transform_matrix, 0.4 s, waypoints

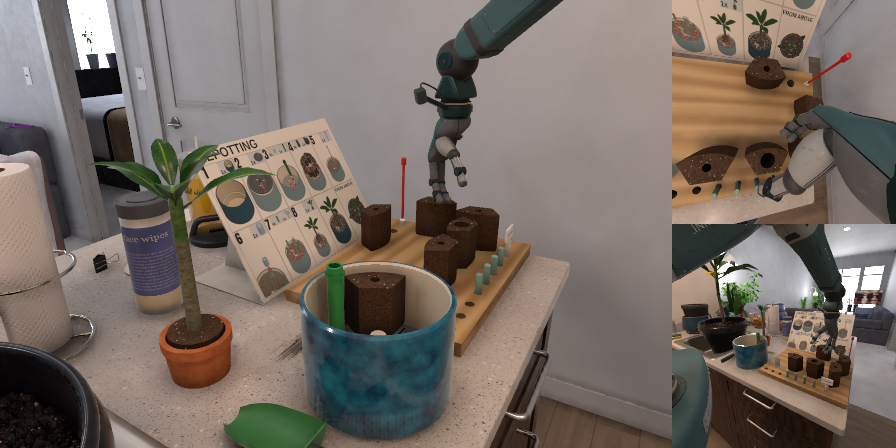R 589 131 1079, -59 16 -79, 76 -22 -61, 74, tips 15 2 124, 23 91 125, 7 91 125. Base. Camera -84 759 1358, 82 -45 -36, -49 -87 -3
matrix: 0.269 0.765 -0.586 0.589 0.963 -0.216 0.161 0.131 -0.003 -0.607 -0.795 1.079; gripper: 0.074; thumb: 0.015 0.002 0.124; index: 0.023 0.091 0.125; middle: 0.007 0.091 0.125
base: 0.000 0.000 0.000

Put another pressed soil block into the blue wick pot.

matrix: 0.738 0.537 -0.409 0.601 0.675 -0.589 0.444 0.059 -0.002 -0.604 -0.797 1.067; middle: 0.006 0.091 0.125
